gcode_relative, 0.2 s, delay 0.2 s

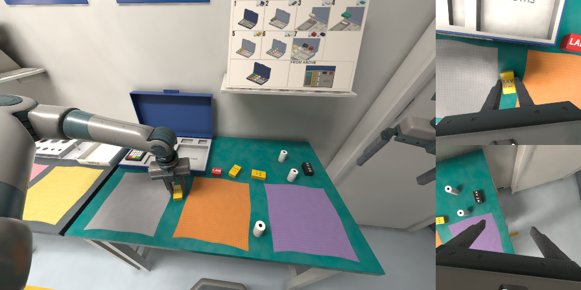R 478 -472 209, 15 -7 -99, -42 -91 0, 128. L 454 204 21, 0 0 -100, 26 -97 0, 35. Base. Head 6 40. Camera 139 8 549, 76 8 -65, 11 -99 0

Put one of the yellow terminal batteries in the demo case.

T2 G91 G1 X0.9 Y-0.5 Z20.0 A0.0 B0.0 C0.0 S25.1
